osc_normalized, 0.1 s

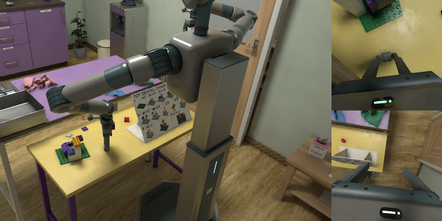R 444 -420 466, 0 0 -100, 0 -100 0, 128. L 350 312 21, 0 0 -100, 88 -48 0, 52. Base. Camera -763 1055 1134, 57 -62 -54, -69 -72 9

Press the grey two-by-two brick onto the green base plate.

[0.000, 0.000, 0.000, 0.000, 0.000, 0.000, -1.00, 0.000, 0.000, 0.000, 0.000, 0.000, 0.000, 0.18, 0.000, 0.000, 0.000]
